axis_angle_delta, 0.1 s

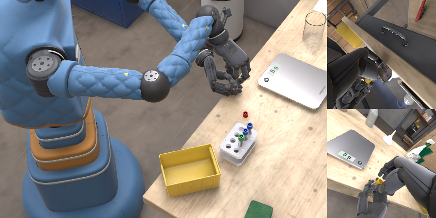R 648 -234 89, 0 0 -100, 59 -81 0, 27, tips 17 25 124, 25 68 125, 6 69 125, -13 40 66. L 659 -236 27, 88 -48 -5, 48 84 27, 0, tips 26 -48 120, 25 -60 123, 6 -33 82, -13 -49 118. Camera 314 -1375 1409, 5 62 -78, 98 -17 -7

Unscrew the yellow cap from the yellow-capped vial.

right position: 0.0 0.0 0.1; rotation: 0.90 0.44 -0.09 0.1; gripper: 2.3; thumb: 0.0 0.3 0.0; index: 0.0 -0.3 0.0; middle: 0.0 -0.3 0.0; ring: 0.0 0.0 0.0
left position: 0.0 0.0 0.0; rotation: 0.20 -0.97 -0.11 0.1; gripper: 0.0; thumb: 0.1 -1.7 -0.9; index: -0.1 1.2 -0.5; middle: 0.0 -0.5 1.0; ring: 0.1 0.9 -0.6
